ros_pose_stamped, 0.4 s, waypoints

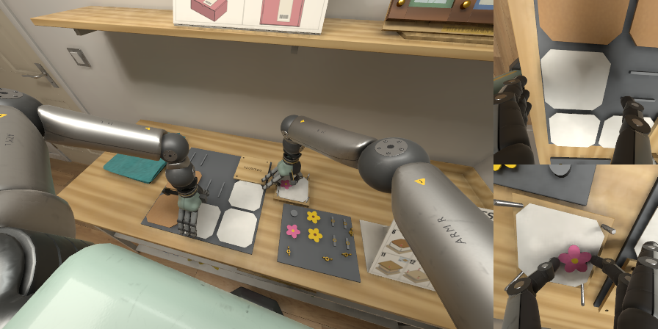R 619 12 43, 0 -5 -100, -38 92 -4, 47, tips 0 -34 145, 23 98 133, 0 31 146, -23 96 135. L 360 296 73, 0 0 -100, 100 7 0, 126, tips 0 81 142, 23 -80 143, 0 -80 144, -23 -79 143. Base. Head 19 49. Camera 130 27 690, 62 21 -75, 32 -95 0
right_pose: {position: {x: 0.6188, y: 0.0122, z: 0.0428}, orientation: {x: 0.196, y: -0.980, z: 0.023, w: 0.002}}
right_gripper: {position: 0.0470}
right_thumb: {thumb_x: 0.0000, thumb_y: -0.0340, thumb_z: 0.1451}
right_index: {index_x: 0.0230, index_y: 0.0985, index_z: 0.1329}
right_middle: {middle_x: 0.0000, middle_y: 0.0307, middle_z: 0.1464}
right_ring: {ring_x: -0.0230, ring_y: 0.0960, ring_z: 0.1349}
left_pose: {position: {x: 0.3596, y: 0.2965, z: 0.0732}, orientation: {x: -0.684, y: -0.730, z: -0.001, w: 0.001}}
left_gripper: {position: 0.1261}
left_thumb: {thumb_x: 0.0000, thumb_y: 0.0814, thumb_z: 0.1415}
left_index: {index_x: 0.0230, index_y: -0.0799, index_z: 0.1432}
left_middle: {middle_x: 0.0000, middle_y: -0.0797, middle_z: 0.1439}
left_ring: {ring_x: -0.0230, ring_y: -0.0794, ring_z: 0.1431}
base: {forward: 0.0000, left: 0.0000, turn_left: 0.000}
head: {pan: 0.329, tilt: 0.850}

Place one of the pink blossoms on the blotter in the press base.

right_pose: {position: {x: 0.6188, y: 0.0122, z: 0.0429}, orientation: {x: 0.191, y: -0.981, z: 0.023, w: 0.003}}
right_gripper: {position: 0.0461}
right_index: {index_x: 0.0230, index_y: 0.0990, index_z: 0.1326}
right_ring: {ring_x: -0.0230, ring_y: 0.0970, ring_z: 0.1344}
left_pose: {position: {x: 0.3595, y: 0.2965, z: 0.0732}, orientation: {x: -0.683, y: -0.730, z: -0.001, w: 0.001}}
left_thumb: {thumb_x: 0.0000, thumb_y: 0.0815, thumb_z: 0.1412}
left_index: {index_x: 0.0230, index_y: -0.0798, index_z: 0.1433}
left_middle: {middle_x: 0.0000, middle_y: -0.0796, middle_z: 0.1440}
left_ring: {ring_x: -0.0230, ring_y: -0.0796, ring_z: 0.1429}
base: {forward: 0.0000, left: -0.0001, turn_left: 0.000}
